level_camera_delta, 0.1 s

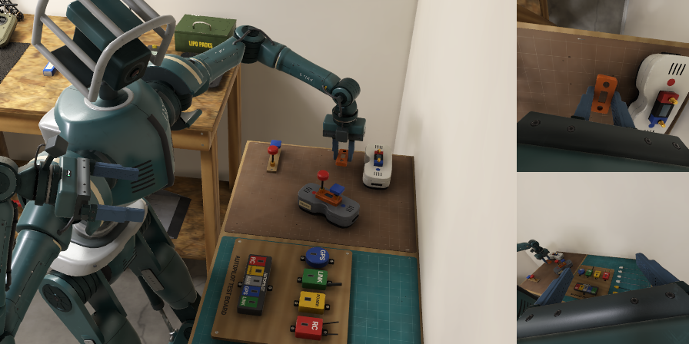R -199 701 850, 94 29 19, 22 -8 -97, 110. L 249 1119 1531, 5 100 1, 96 -5 -28, 30. Base. Camera 1162, 1 61 79, 100 -1 0

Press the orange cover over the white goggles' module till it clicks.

R500500500 L528462494502494491489 B500500500
